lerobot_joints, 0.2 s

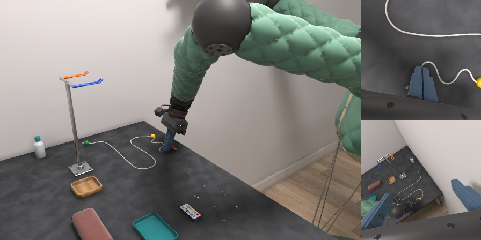R joints 114 43 -81 103 -87 66 35, 801 -72 1345, 58 49 -66, 56 -82 -11, 110. L joints -65 146 46 112 -100 65 122, 757 198 815, 24 24 -94, 70 -71 0, 1. Torso joints 572. Camera 403 1132 1353, 28 -87 -40, -95 -30 0
{"right_j1.pos": 114.5, "right_j2.pos": 42.9, "right_j3.pos": -80.6, "right_j4.pos": 103.3, "right_j5.pos": -87.1, "right_j6.pos": 65.7, "right_j7.pos": 35.5, "right_grip.pos": 100, "left_j1.pos": -65.4, "left_j2.pos": 146.2, "left_j3.pos": 46.1, "left_j4.pos": 112.1, "left_j5.pos": -100.3, "left_j6.pos": 64.8, "left_j7.pos": 122.3, "left_grip.pos": 1, "t1.pos": 571.8}

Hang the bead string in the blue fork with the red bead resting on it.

{"right_j1.pos": 114.5, "right_j2.pos": 42.9, "right_j3.pos": -80.6, "right_j4.pos": 103.3, "right_j5.pos": -87.1, "right_j6.pos": 65.7, "right_j7.pos": 35.5, "right_grip.pos": 100, "left_j1.pos": -64.0, "left_j2.pos": 146.0, "left_j3.pos": 46.4, "left_j4.pos": 112.5, "left_j5.pos": -98.8, "left_j6.pos": 65.6, "left_j7.pos": 121.9, "left_grip.pos": 0, "t1.pos": 571.7}
